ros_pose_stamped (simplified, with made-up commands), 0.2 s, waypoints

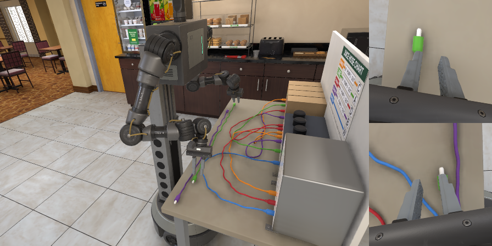R 266 -375 54, 6 -45 -89, -99 -15 1, 25. L 253 478 55, 4 45 -89, 100 -9 0, 25. Base. Camera 561 -1073 715, -39 79 -47, 91 41 -7
right_pose: {position: {x: 0.2660, y: -0.3747, z: 0.0545}, orientation: {x: 0.738, y: -0.634, z: 0.174, w: 0.154}}
right_gripper: {position: 0.0246}
left_pose: {position: {x: 0.2528, y: 0.4778, z: 0.0552}, orientation: {x: -0.718, y: -0.657, z: -0.172, w: 0.154}}
left_gripper: {position: 0.0245}
base: {forward: 0.0000, left: 0.0000, turn_left: 0.000}

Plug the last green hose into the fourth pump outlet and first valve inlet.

right_pose: {position: {x: 0.2484, y: -0.3706, z: 0.0504}, orientation: {x: 0.709, y: -0.666, z: 0.170, w: 0.159}}
left_pose: {position: {x: 0.2342, y: 0.4977, z: 0.0511}, orientation: {x: -0.688, y: -0.687, z: -0.168, w: 0.165}}
